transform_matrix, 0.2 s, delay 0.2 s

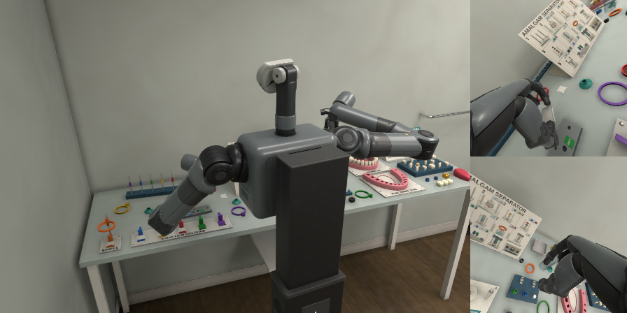R 419 -431 1182, 0 1 -100, 95 -32 0, 17, tips 17 23 124, 26 69 125, 6 44 75, -13 40 67. L 561 150 964, 3 -2 -100, -83 56 -4, 19, tips 17 -22 108, 26 -69 109, 6 -45 65, -13 -42 58. Base. Camera -854 480 1754, 87 -30 -40, -34 -94 -4
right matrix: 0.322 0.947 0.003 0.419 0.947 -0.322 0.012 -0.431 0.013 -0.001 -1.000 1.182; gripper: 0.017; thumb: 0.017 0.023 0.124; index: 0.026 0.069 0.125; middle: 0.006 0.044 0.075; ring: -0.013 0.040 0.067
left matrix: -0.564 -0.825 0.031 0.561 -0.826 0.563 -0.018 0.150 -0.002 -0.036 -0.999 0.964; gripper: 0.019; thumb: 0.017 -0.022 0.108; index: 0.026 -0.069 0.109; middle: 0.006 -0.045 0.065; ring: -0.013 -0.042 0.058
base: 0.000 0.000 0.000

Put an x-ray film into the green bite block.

right matrix: 0.322 0.947 0.004 0.419 0.947 -0.322 0.012 -0.431 0.012 0.000 -1.000 1.182; gripper: 0.016; index: 0.026 0.068 0.125; ring: -0.013 0.040 0.066
left matrix: -0.890 -0.456 0.006 0.480 -0.456 0.889 -0.029 0.187 0.008 -0.029 -1.000 0.962; gripper: 0.003; thumb: 0.017 -0.024 0.106; index: 0.025 -0.064 0.107; ring: -0.013 -0.041 0.059
